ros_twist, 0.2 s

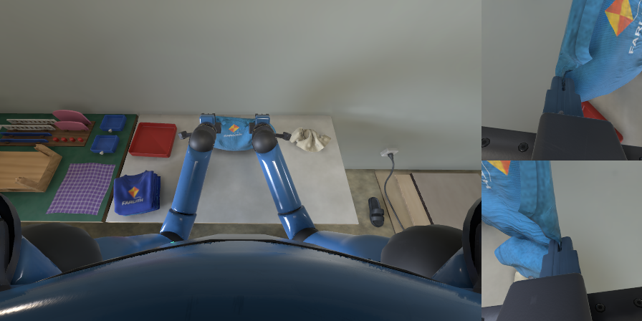R 610 -75 335, 83 -2 -56, 56 -1 83, 2. L 613 119 335, 84 -1 -55, -55 0 -84, 2. Base. Camera 93 0 964, 47 0 -88, 1 -100 0

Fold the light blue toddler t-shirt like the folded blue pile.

right_twist: {linear: {x: -0.118, y: 0.000, z: -0.092}, angular: {x: 0.00, y: 0.16, z: 0.00}}
right_gripper: {position: 0.000}
left_twist: {linear: {x: -0.113, y: 0.004, z: -0.093}, angular: {x: 0.00, y: 0.19, z: 0.00}}
left_gripper: {position: 0.000}
cmd_vel: {linear: {x: 0.000, y: 0.000}, angular: {z: 0.00}}
